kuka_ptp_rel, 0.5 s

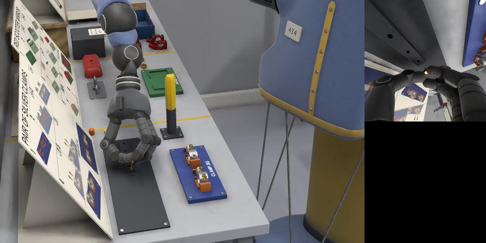R joints 113 48 -121 130 -32 -13 44, 690 -53 39, 37 54 -76, -57 77 27, 0, tips 0 -10 158, 15 12 160, -15 5 160. Torso joints 515. Base. Camera 1287 977 813, -52 -70 -49, -80 60 -2

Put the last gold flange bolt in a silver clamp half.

PTP_REL {A1 3.29, A2 -0.38, A3 0.65, A4 0.37, A5 -2.10, A6 3.16, A7 2.47}
GRIP(0.4)
